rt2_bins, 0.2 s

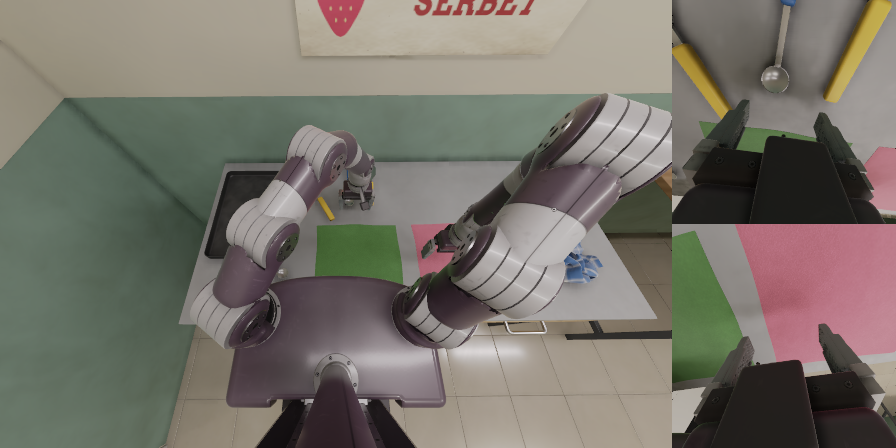R 251 -329 897, 0 0 -100, 0 -100 0, 94. L 464 -73 843, 0 0 -100, 0 -100 0, 94. Base. Head 0 62. Camera 6 -2 1559, 47 0 -88, 0 -100 0

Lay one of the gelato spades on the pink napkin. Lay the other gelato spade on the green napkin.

0 140 135 126 128 128 126 22 129 133 128 128 128 137 22 128 128 128 128 128
